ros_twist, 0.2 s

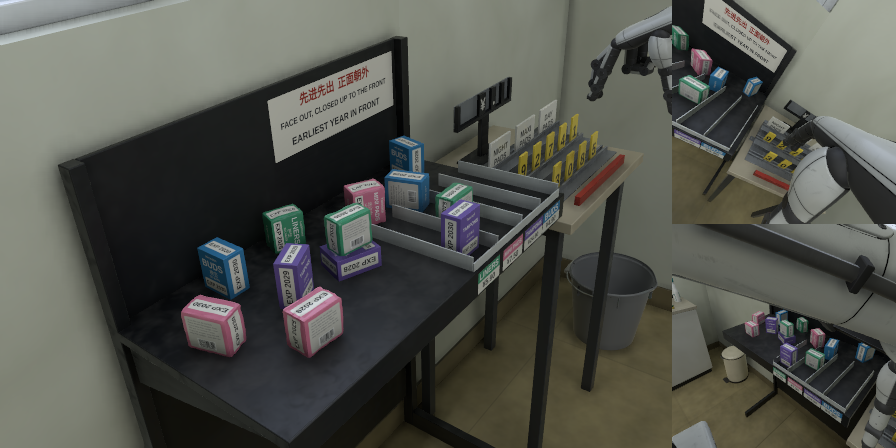R 485 -190 199, 0 0 -100, 100 0 0, 136, tips 21 -16 175, 33 148 177, 9 149 178, -15 57 97, -31 54 93. Base. Camera -94 1074 651, 68 -55 -48, -66 -75 -8

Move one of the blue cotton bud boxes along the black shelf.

twist: {linear: {x: 0.000, y: 0.000, z: 0.000}, angular: {x: 0.00, y: 0.00, z: 0.00}}
gripper: {position: 0.136}
thumb: {thumb_x: 0.000, thumb_y: 0.000, thumb_z: 0.000}
index: {index_x: 0.000, index_y: 0.000, index_z: 0.000}
middle: {middle_x: 0.000, middle_y: 0.000, middle_z: 0.000}
ring: {ring_x: 0.005, ring_y: -0.001, ring_z: -0.009}
little: {little_x: 0.000, little_y: 0.005, little_z: -0.009}
cmd_vel: {linear: {x: 0.000, y: 0.000}, angular: {z: 0.00}}
